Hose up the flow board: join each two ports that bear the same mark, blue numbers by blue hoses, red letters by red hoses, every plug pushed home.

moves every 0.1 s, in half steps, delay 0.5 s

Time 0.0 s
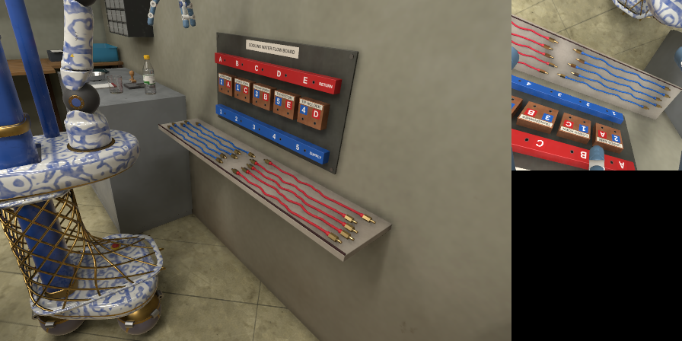C527 R440513521500600500445500584142t500418647i571541647m429541647e370492515

hold
E510504
E534515
E567530
E598543
E615550
E615550
E596542
E563527
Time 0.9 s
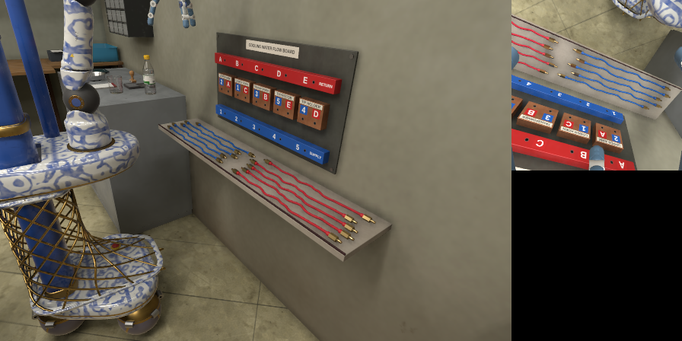C527 R440513521500600500445500584142t500418647i571541647m429541647e370492515

hold
hold
hold
hold
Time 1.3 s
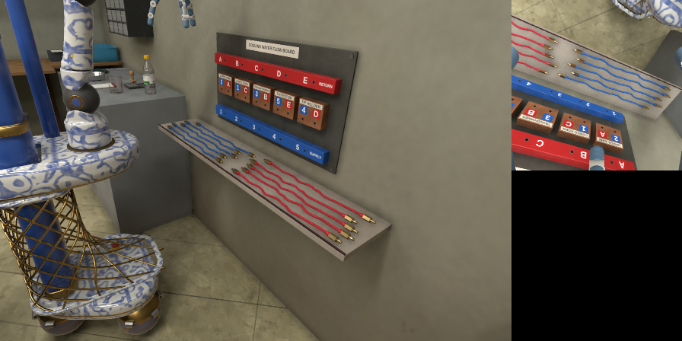C527 R440513521500600500445500584142t500418647i571541647m429541647e370492515

hold
hold
E499500
E485492
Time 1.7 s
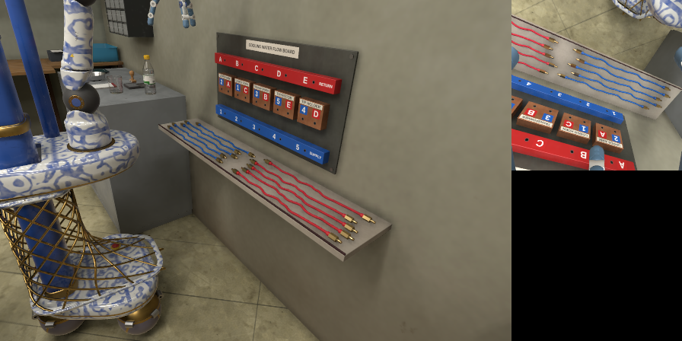C527 R440513521500600500445500584142t500418647i571541647m429541647e370492515

E458476
E425457
E401444
E396441
E412450
E444468
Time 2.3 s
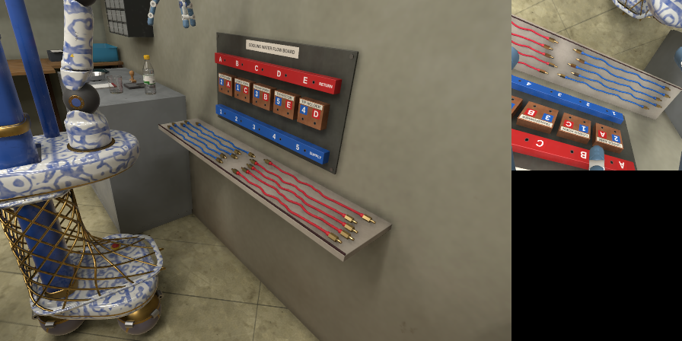C527 R440513521500600500445500584142t500418647i571541647m429541647e370492515

hold
hold
hold
hold
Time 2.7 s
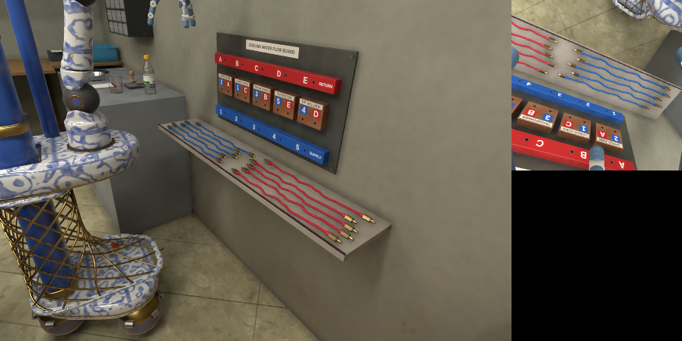C527 R440513521500600500445500584142t500418647i571541647m429541647e370492515

hold
hold
hold
hold
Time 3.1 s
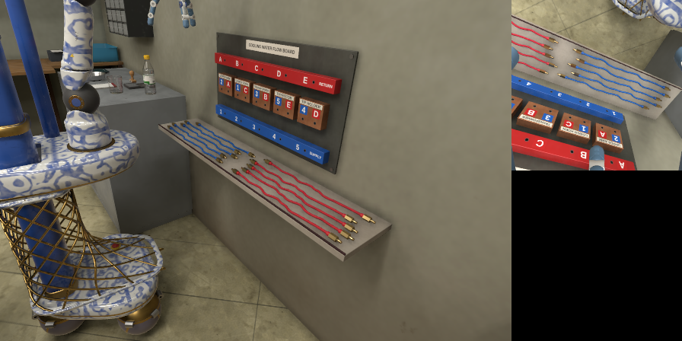C527 R440513521500600500445500584142t500418647i571541647m429541647e370492515

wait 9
R500502500e489484499
Re481470498
Re479462497
Re480462495
Re482464496
R501498498e486468498
Re489474499
R500498500
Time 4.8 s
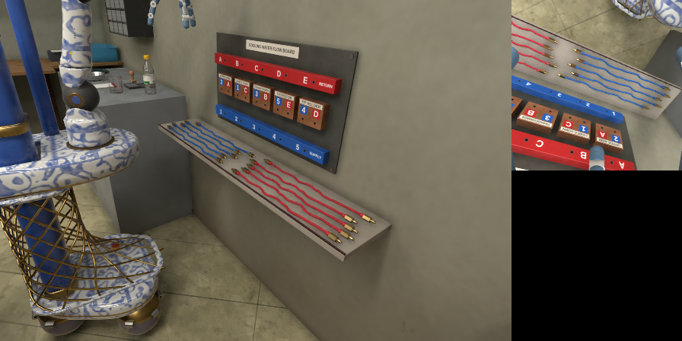C527 R440513521499600500445500584142t500418647i571541647m429541647e368487514

hold
hold
hold
R499502502
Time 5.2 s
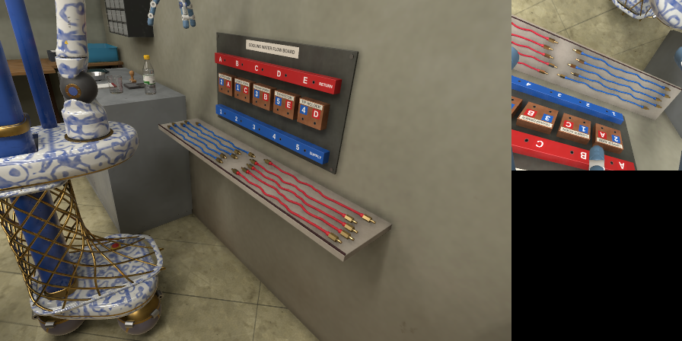C527 R440513521500600500445500584142t500418647i571541647m429541647e364480514

R496508514502506501500t500506500i495497500m505497500
R490518531503512503500t500512500i490494500m510494500
R485532552505518504500t500511500i490494500m510494500
R479544570506524507500t500509499i491495499m509495499
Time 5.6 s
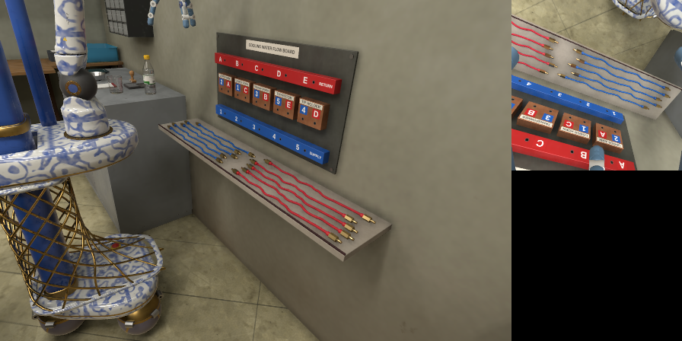C527 R440513521500600500445500584142t500418647i571541647m429541647e364480514

R476550581507528508500t500506500i491495500m509495500
R474552585507532508500t500505500i490495500m510495500
R473554587507532508500t500506500i490494500m510494500
R473554587510530507500t500507500i490494500m510494500
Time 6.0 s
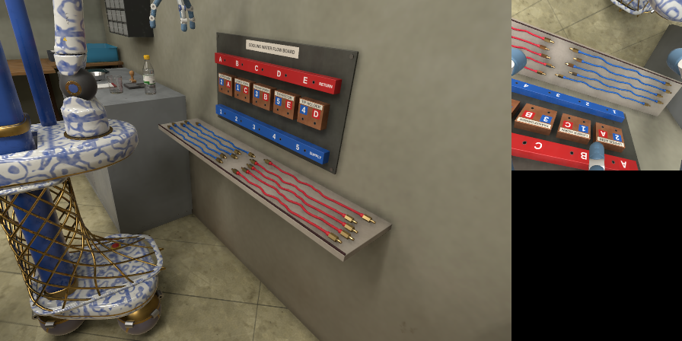C527 R438517528498600502453497588126t500429647i562535647m438535647e362479514

R473554587510532507500t500508500i490494500m510494500
R473552587509532509500t500508500i490494499m510494499
R473554587509530509500t500508500i490494495m510494495
R473554587510532507500t500508500i490494491m510494491
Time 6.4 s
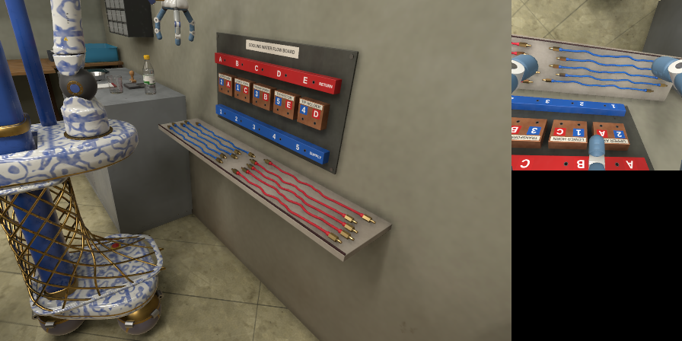C527 R433527544493600507472492596107t500435647i552530647m448530647e360479515

R473554587510532507500t500508500i489494487m511494487
R474554585507530508500t500510496i490494490m510494490
R475558583507530508500t500512492i490494495m510494495
R476560581510528507500t500512489i491495498m509495498
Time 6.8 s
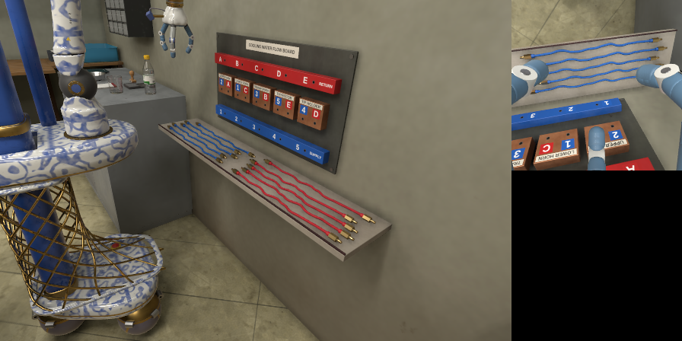C527 R425541566489598515499485599079t500446647i538522645m462522645e360479516

R476564575510524507500t500512490i495497500m505497500
R478570567508520506500t500510494i495497500m505497500
R479574561506518507500t500508497
R479576554506514507500t500506499
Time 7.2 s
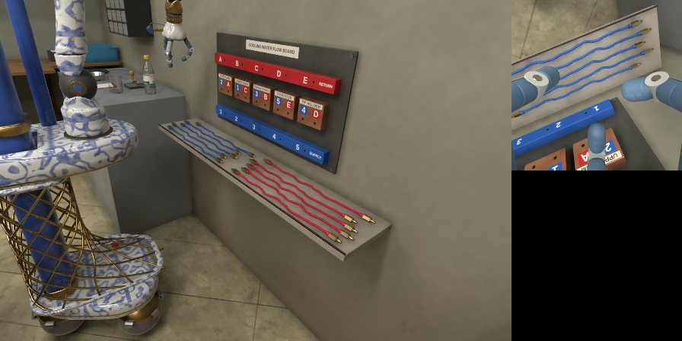C527 R419553585488597522523481595050t500459643i525515633m475515633e364480520

R481578546506510505500t500505500
R483580541506508505500t500504500
R484584535506506507500t500503499i498499499m502499499
R487584529504502506500t500505497i494497496m506497496
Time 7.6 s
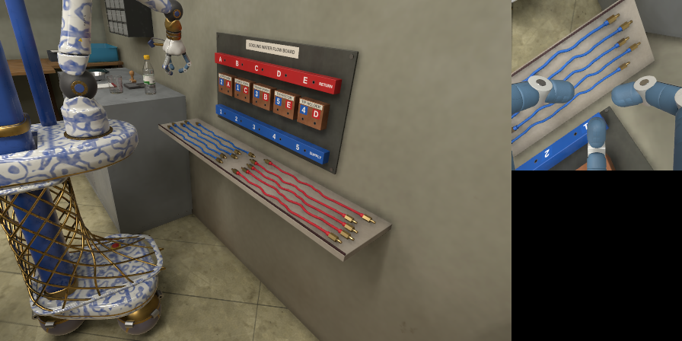C527 R413569600487595529540478589031t500472633i519511633m481511633e370481525

R487584523505500504500t500501499i499499499m501499499
R486584520505498504500t500501501i501501501m499501501
R487584518503498503500i503502502m497502502
R487584518503498503500
